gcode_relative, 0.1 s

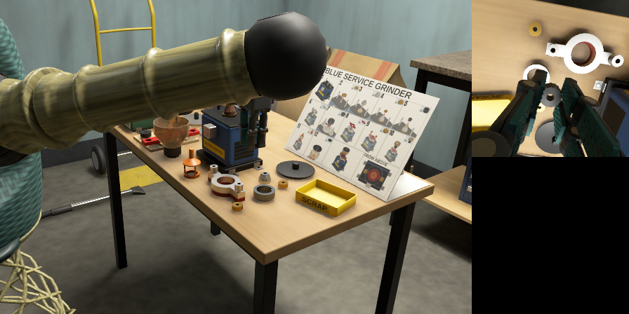R 635 -298 163, 1 0 -100, 28 96 0, 20. Base. Camera -153 -1059 611, 63 66 -41, 73 -68 2

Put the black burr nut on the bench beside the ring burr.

G91 G1 X-9.3 Y-18.2 Z-19.6 A0.2 B-0.1 C-5.9 S16.9
